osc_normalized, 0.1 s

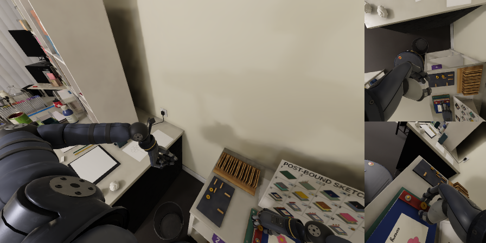R 407 -225 61, 0 -1 -100, 12 99 -1, 23, tips 15 27 124, 24 66 125, 7 66 125, -10 40 66, -22 39 59. L 388 235 305, 33 -81 -49, 19 -45 87, 17, tips 15 -31 125, 24 -62 126, 6 -63 125, -10 -40 66, -21 -39 60. Base. Camera 124 41 808, 67 37 -64, 48 -88 0

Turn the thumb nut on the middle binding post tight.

[-0.002, 0.001, -0.001, -0.002, -0.003, 0.327, 0.51, 0.000, 0.000, 0.000, 0.000, 0.000, 0.000, 0.000, 0.000, 0.000, 0.000, 0.000, 0.000, 0.000, 0.000, 0.000, 0.000, 0.000, 0.000, 0.000, 0.000, 0.000, 0.66, 0.000, 0.000, 0.000, 0.000, 0.000, 0.000, 0.000, 0.000, 0.000, 0.000, 0.000, 0.000, 0.000, 0.000, 0.000, 0.000, 0.000, 0.000]
